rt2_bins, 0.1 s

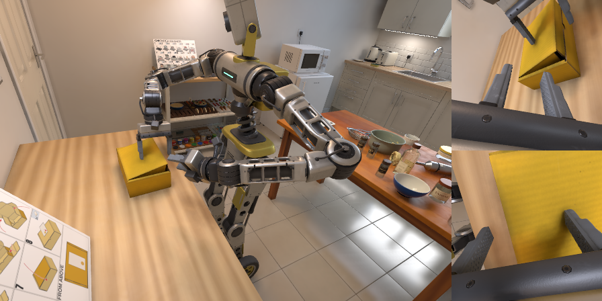R 414 25 950, 6 21 -98, 100 5 7, 96. L 390 207 1025, 42 -85 -30, -58 1 -82, 39. Base. Camera 578 805 1466, -44 -73 -53, -88 47 10

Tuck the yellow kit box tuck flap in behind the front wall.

0 127 128 124 128 129 128 32 128 128 128 128 128 128 165 128 128 128
